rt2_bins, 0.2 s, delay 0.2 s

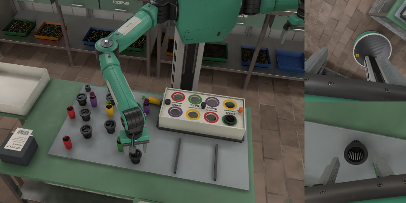R 723 -460 92, 0 1 -100, 0 -100 -1, 67. L 398 331 338, 0 0 -100, 0 -100 0, 110. Base. Camera 1403 -512 1110, -68 12 -73, 17 99 1

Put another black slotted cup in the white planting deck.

0 128 128 120 128 128 128 99 128 128 128 128 128 128 0 128 128 128
